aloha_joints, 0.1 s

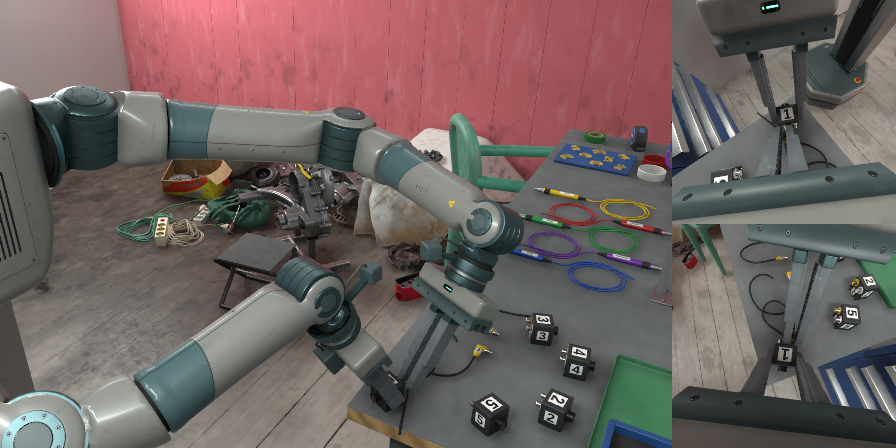R joints 62 -16 -69 71 -130 76 7, 583 347 26, 17 47 -87, 94 -34 0, 39. L joints 76 57 -81 76 -66 86 -94, 607 382 38, -18 -48 -86, -93 36 0, 9. Torso joints 644. Camera 974 -295 705, -53 70 -47, 80 60 1
[1.319, 0.996, -1.421, 1.334, -1.155, 1.506, -1.646, 0.07, 1.090, -0.283, -1.205, 1.231, -2.261, 1.319, 0.117, 0.31, 0.644]

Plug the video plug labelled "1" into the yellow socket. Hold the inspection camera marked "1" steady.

[1.320, 0.995, -1.420, 1.331, -1.154, 1.509, -1.648, 0.19, 1.089, -0.282, -1.206, 1.232, -2.261, 1.320, 0.118, 0.23, 0.644]
